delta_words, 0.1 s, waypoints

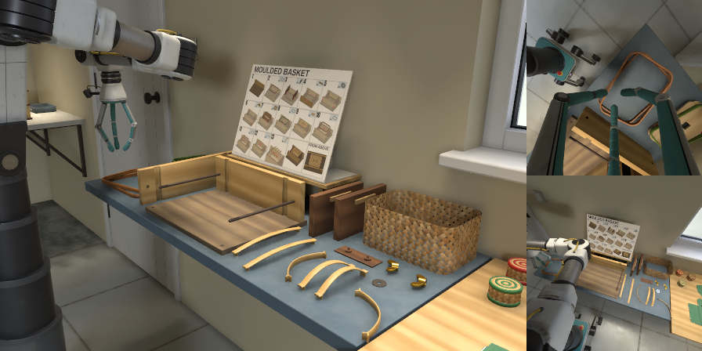R -464 332 1439, 1 100 0, 59 0 81, 30, tips 0 -22 199, 18 10 200, -19 11 200. Base. Camera 483, 0 28 96, 100 0 0

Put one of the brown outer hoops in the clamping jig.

R right 1 down 35 near 1 ccw 1 close 1t500500500i500500500m500500500 B500499500
